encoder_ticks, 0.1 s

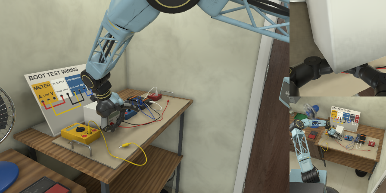R joints -26 70 -48 87 31 46 91, 776 -152 41, -11 -39 -91, -37 -84 41, 0, tips 0 -15 158, 30 117 163, 0 9 160, -30 116 164. Torso joints 596. Base. Camera 449 606 452, 24 -92 -32, -97 -26 0
1746,2846,1502,3034,2401,2566,3080,0,0,-15,158,30,117,163,0,9,160,-30,116,164,596,0,0,2048

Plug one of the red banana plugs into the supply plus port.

1746,2808,1500,3076,2404,2559,3068,11,0,-22,158,30,119,161,0,16,160,-30,118,163,596,0,0,2048
